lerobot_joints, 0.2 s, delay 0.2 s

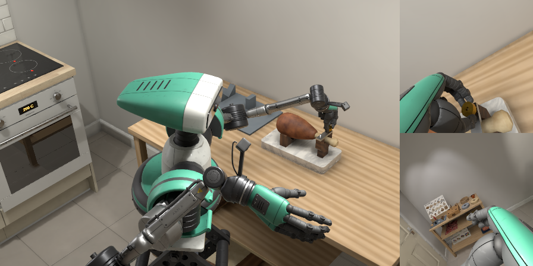R joints 89 123 -33 138 82 -66 119, 347 -400 534, 88 28 -38, 34 -94 8, 96, tips 15 -12 123, 21 106 124, 4 106 125, -13 107 122, -28 104 102. L joints 37 53 -14 95 23 -100 63, 522 486 154, 0 0 -100, -50 -87 0, 18, tips 15 -31 124, 24 -64 125, 6 -65 124, -10 -40 64, -21 -39 58. Torso joints 304. Base. Camera 213 -1267 1325, -10 82 -56, 100 7 -6
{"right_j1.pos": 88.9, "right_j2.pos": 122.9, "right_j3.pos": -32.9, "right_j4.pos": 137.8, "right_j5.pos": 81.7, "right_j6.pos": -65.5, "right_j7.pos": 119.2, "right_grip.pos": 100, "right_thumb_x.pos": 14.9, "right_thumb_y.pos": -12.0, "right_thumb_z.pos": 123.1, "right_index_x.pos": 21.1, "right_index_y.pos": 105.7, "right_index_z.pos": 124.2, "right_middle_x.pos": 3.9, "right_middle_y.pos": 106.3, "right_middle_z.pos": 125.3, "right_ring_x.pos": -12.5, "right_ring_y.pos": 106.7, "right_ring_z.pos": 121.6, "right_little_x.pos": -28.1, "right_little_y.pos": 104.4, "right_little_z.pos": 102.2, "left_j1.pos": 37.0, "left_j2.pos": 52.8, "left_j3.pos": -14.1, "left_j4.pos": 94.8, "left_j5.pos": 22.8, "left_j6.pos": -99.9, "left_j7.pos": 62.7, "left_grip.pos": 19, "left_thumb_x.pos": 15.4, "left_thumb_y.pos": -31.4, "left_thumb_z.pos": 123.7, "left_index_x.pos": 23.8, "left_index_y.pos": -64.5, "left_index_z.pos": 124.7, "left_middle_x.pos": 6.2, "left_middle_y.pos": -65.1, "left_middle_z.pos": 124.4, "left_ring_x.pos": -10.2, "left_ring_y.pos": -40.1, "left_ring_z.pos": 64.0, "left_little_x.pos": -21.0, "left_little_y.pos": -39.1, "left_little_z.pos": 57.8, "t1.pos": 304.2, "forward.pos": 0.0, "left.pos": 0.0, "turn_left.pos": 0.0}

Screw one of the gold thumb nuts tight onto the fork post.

{"right_j1.pos": 88.8, "right_j2.pos": 122.9, "right_j3.pos": -33.0, "right_j4.pos": 137.7, "right_j5.pos": 81.5, "right_j6.pos": -65.4, "right_j7.pos": 119.2, "right_grip.pos": 100, "right_thumb_x.pos": 14.9, "right_thumb_y.pos": -12.0, "right_thumb_z.pos": 123.1, "right_index_x.pos": 21.1, "right_index_y.pos": 105.6, "right_index_z.pos": 124.3, "right_middle_x.pos": 3.9, "right_middle_y.pos": 106.3, "right_middle_z.pos": 125.3, "right_ring_x.pos": -12.6, "right_ring_y.pos": 106.7, "right_ring_z.pos": 121.6, "right_little_x.pos": -28.1, "right_little_y.pos": 104.3, "right_little_z.pos": 102.2, "left_j1.pos": 23.9, "left_j2.pos": 62.6, "left_j3.pos": -2.2, "left_j4.pos": 94.6, "left_j5.pos": 53.2, "left_j6.pos": -75.0, "left_j7.pos": 17.6, "left_grip.pos": 3, "left_thumb_x.pos": 18.4, "left_thumb_y.pos": -59.9, "left_thumb_z.pos": 112.1, "left_index_x.pos": 21.5, "left_index_y.pos": -50.2, "left_index_z.pos": 120.1, "left_middle_x.pos": 5.5, "left_middle_y.pos": -50.4, "left_middle_z.pos": 118.8, "left_ring_x.pos": -10.1, "left_ring_y.pos": -39.9, "left_ring_z.pos": 59.7, "left_little_x.pos": -20.3, "left_little_y.pos": -39.1, "left_little_z.pos": 54.3, "t1.pos": 304.3, "forward.pos": -0.1, "left.pos": 0.0, "turn_left.pos": 0.0}
